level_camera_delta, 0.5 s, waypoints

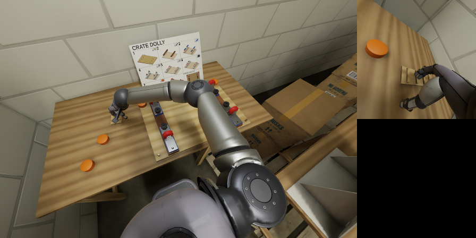R -308 531 356, 1 100 0, -91 1 41, 65, tips 12 1 104, 20 78 105, 5 78 105, -8 34 56. Base. Head -23 57. Camera 591, 0 84 54, 100 0 0

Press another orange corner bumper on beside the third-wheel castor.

R421510390499467500499t500500500i500500500m500500500r500500499 B500500500
